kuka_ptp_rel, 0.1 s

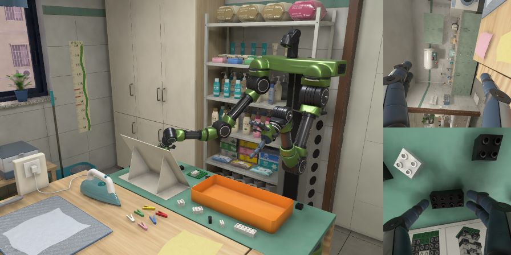R joints 8 38 59 -38 -83 -109, 694 -371 27, 0 -1 -100, -20 98 0, 72, tips 0 -44 145, 12 45 147, -12 45 147. L joints 15 17 140 0 -107 0, 604 356 407, 97 25 0, 0 0 -100, 126, tips 0 75 145, 12 -74 147, -12 -74 147. Torso joints 562. Base. Camera 1443 1316 840, -47 -83 -29, -87 49 0

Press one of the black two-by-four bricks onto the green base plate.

R: PTP_REL {A1 -0.01, A2 -0.06, A3 -0.01, A4 -0.01, A5 0.04, A6 0.05}
R: GRIP(45.3)
R: SET_thumb({thumb_x 0.0, thumb_y 1.6, thumb_z 0.1})
R: SET_index({index_x 0.0, index_y -3.2, index_z 0.0})
R: SET_middle({middle_x 0.0, middle_y -3.2, middle_z 0.0})
